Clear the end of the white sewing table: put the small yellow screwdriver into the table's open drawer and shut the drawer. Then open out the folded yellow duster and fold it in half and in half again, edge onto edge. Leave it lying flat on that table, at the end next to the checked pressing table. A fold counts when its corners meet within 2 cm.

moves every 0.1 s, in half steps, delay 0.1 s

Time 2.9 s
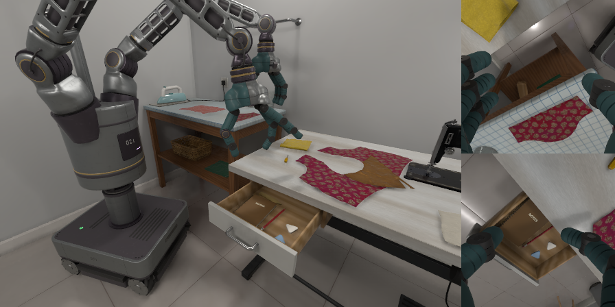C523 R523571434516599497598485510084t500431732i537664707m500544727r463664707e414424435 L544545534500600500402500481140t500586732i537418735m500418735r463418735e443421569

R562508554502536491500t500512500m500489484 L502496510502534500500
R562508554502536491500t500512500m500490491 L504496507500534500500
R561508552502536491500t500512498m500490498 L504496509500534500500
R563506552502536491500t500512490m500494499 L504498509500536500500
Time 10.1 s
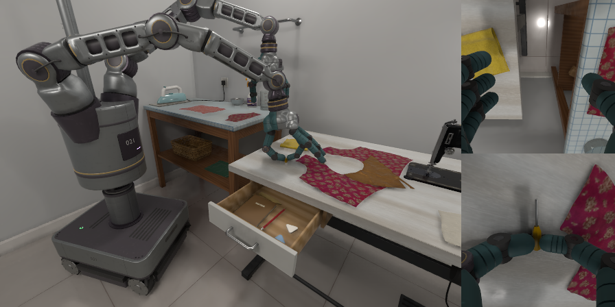C523 R562601464521597492591477465005t500480708i537644721m500514710r463644721e441471466 L549545541500600500426500567139t500586732i537418735m500418735r463418735e447427578

Ri500489506r500489506
Ri500489506r500489506
Ri500489505r500489505
hold
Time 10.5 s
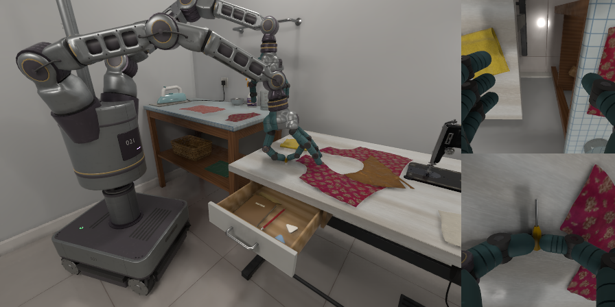C523 R562601464521597492591477465005t500480708i537631729m500514710r463631729e441471466 L549545541500600500426500567139t500586732i537418735m500418735r463418735e447427578

R498496499
R498490499
R498484499
R496474499
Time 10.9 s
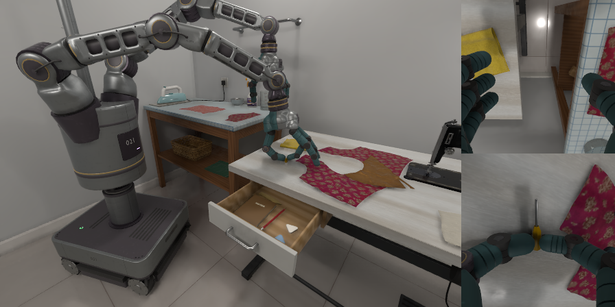C523 R562600464521597492591477465005t500480708i537625731m500514710r463625731e440470466 L549545541500600500426500567139t500586732i537418735m500418735r463418735e447427578

R491470496
R487458489
R480448478
R476442469500502502500
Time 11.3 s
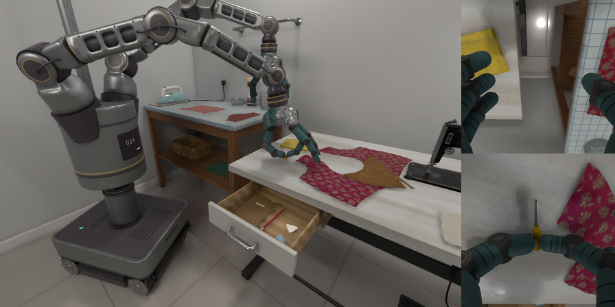C523 R561594462522597491591476465005t500480708i537625731m500514710r463625731e438462464 L549545541500600500426500567139t500586732i537418735m500418735r463418735e447427578

R467450461500504502500
R460466440500508502500
R452482417501514504500
R444492401503518503500
